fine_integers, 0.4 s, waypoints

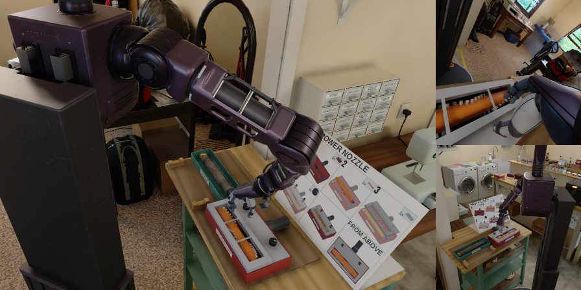R 258 -315 106, 1 0 -100, 16 99 1, 42, tips 13 13 105, 20 68 106, 5 68 105, -8 34 55, -18 33 50. Base. Camera -481 -496 854, 78 29 -56, 37 -93 4
25777,-31527,10637,2516,31182,65,4247,1300,1273,10470,2028,6769,10596,497,6792,10538,-848,3373,5533,-1815,3285,5010,0,0,0

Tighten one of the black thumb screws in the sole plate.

27778,-31531,10543,-11317,29288,77,4557,1299,1041,10476,2027,6869,10496,502,6878,10546,-850,3376,5549,-1795,3289,5028,11,0,3
